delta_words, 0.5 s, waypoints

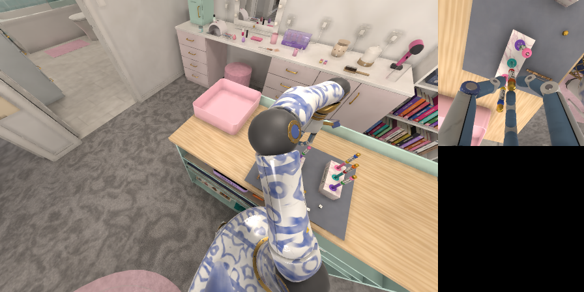R 354 526 394, 1 100 1, -66 1 -75, 22, tips 0 -19 146, 16 9 146, -17 9 147. Base. Camera 715, 0 83 56, 100 0 0

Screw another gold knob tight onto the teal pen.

R up 1 ccw 55 open 1t500500500i500500500m500500500 B500500500
